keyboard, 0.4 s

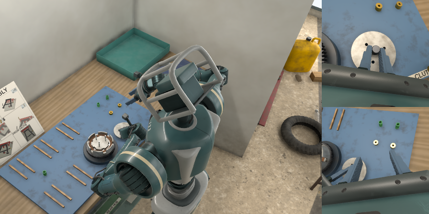R -45 1235 1244, -65 75 11, 18 0 98, 64. L -59 1344 1125, -35 68 64, 87 -1 49, 17. Base. Camera 2233, 7 72 69, 100 -9 0

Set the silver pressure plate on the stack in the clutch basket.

L> a9 r62 s28 e11 x8
